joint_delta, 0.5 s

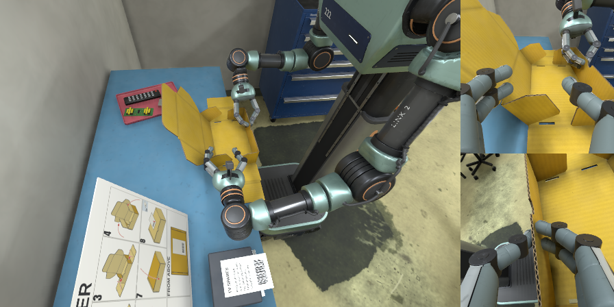R joints -16 -3 109 48 -98 15, 306 -42 56, -9 77 -63, 97 -7 -23, 0, tips 0 -7 144, 12 5 145, -12 10 146. L joints 6 15 73 95 -94 -13, 431 118 107, -2 -99 -15, -100 3 -3, 58, tips 0 38 145, 12 -37 146, -12 -37 147. Torso joints 783. Base. Camera 516 517 662, -15 -57 -81, -98 18 6

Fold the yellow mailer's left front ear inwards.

R499499499501502503501t500521488i500491496m500480491 L497484502485507500501t500500500i500500500m500500500 B500500500
